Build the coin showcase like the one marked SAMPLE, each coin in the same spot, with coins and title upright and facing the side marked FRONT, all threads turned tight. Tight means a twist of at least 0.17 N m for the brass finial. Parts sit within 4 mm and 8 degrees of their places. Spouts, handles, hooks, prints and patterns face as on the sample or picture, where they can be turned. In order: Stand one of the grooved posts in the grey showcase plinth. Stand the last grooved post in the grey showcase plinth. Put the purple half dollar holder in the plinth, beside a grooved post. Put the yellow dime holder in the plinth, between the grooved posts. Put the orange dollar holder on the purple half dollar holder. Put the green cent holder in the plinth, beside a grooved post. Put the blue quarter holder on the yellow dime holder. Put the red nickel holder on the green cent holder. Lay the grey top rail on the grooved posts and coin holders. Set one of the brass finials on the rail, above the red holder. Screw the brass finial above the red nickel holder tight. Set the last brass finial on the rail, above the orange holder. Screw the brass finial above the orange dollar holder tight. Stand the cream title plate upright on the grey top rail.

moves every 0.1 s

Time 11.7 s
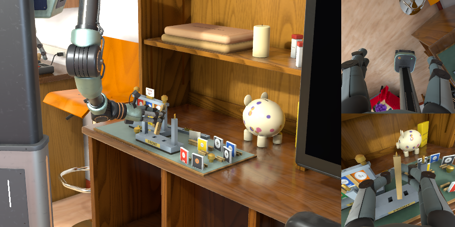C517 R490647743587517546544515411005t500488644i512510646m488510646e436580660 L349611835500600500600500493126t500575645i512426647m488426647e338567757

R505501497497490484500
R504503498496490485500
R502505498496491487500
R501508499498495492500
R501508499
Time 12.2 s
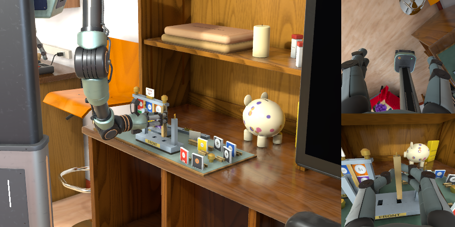C517 R492648743581501558558498419005t500488644i512510646m488510646e441583665 L349611835500600500600500493126t500575645i512426647m488426647e338567757

R500505499
R499502499
hold
hold
hold
hold
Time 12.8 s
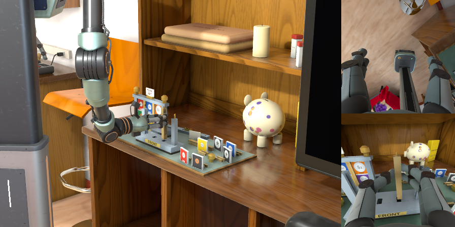C517 R492650743581500558558498419005t500488644i512510646m488510646e441583666 L349611835500600500600500493126t500575645i512426647m488426647e338567757

R500502498501500501500
R500504498502500502500t500525487i500478489m500478489
R500504498502500502500
R500504499
R499504499
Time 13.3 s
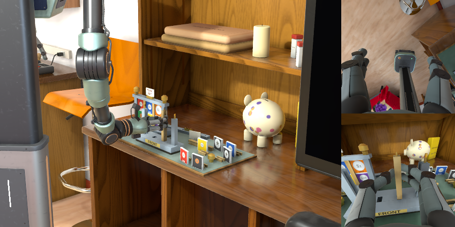C517 R492652743581501558558501419005t500488644i512510646m488510646e441584668 L349611835500600500600500493126t500575645i512426647m488426647e338567757

R499504499
R499503499
hold
R500500499
hold
R500500499
R500503498
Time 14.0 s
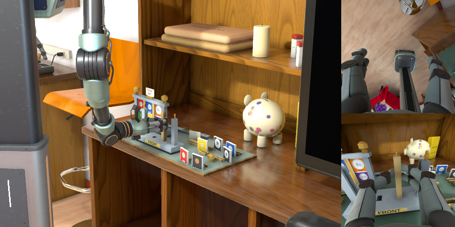C517 R492654743581500558558501419005t500488644i512510646m488510646e441584669 L349611835500600500600500493126t500575645i512426647m488426647e338567757

R500506498
R500508498
R499509499
R499509498
R500509498
